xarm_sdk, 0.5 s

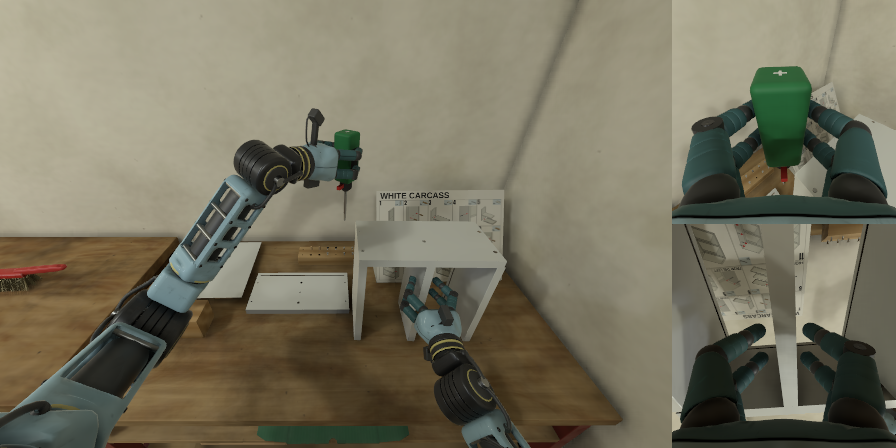R 589 -32 185, 95 32 0, -32 95 6, 37, tips 18 -27 131, 19 27 131, -19 27 131, -19 -26 131. L 663 177 444, 91 -36 -18, -37 -93 -3, 34, tips 20 22 129, 19 -28 131, -19 -27 130, -19 23 130. Base. Head 18 33. Camera 139 29 628, 79 26 -55, 32 -95 0
right.set_servo_cartesian([589.0, -31.9, 184.6, 88.7, 86.3, 107.4])
right.set_gripper_position(285)
right.move_thumb(18.2, -26.6, 130.6)
right.move_index(18.6, 27.0, 130.6)
right.move_middle(-18.6, 27.1, 131.0)
right.move_ring(-18.6, -26.5, 131.0)
left.set_servo_cartesian([663.1, 176.8, 443.6, -170.4, -79.3, -31.4])
left.set_gripper_position(261)
left.move_thumb(19.6, 22.2, 128.7)
left.move_index(18.6, -28.4, 130.8)
left.move_middle(-18.6, -27.1, 130.4)
left.move_ring(-18.6, 23.5, 129.6)
base.move(0.0, 0.0, 0.0)
head.move(18.5, 33.2)

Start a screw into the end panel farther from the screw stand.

right.set_servo_cartesian([537.8, -49.4, 184.7, 82.7, 86.3, 101.4])
right.set_gripper_position(288)
right.move_thumb(18.2, -27.3, 130.7)
right.move_index(18.6, 27.9, 130.5)
right.move_middle(-18.6, 26.9, 131.0)
right.move_ring(-18.6, -27.4, 130.5)
left.set_servo_cartesian([745.3, 244.5, 328.2, -171.0, -79.3, -29.5])
left.set_gripper_position(148)
left.move_thumb(18.7, -16.8, 104.9)
left.move_index(17.6, 29.6, 82.9)
left.move_middle(-19.6, 29.9, 82.5)
left.move_ring(-19.6, -29.5, 85.6)
base.move(0.2, 0.1, 0.0)
